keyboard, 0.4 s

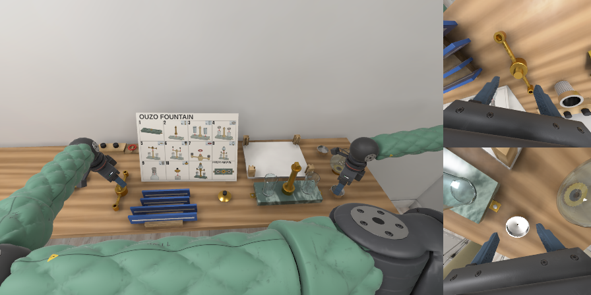R 512 755 568, 0 100 -1, 66 0 75, 78. L -400 728 562, 15 97 21, -81 0 59, 72. Base. Camera 816, 2 69 72, 100 -2 0

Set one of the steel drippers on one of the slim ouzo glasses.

R> f11 w1
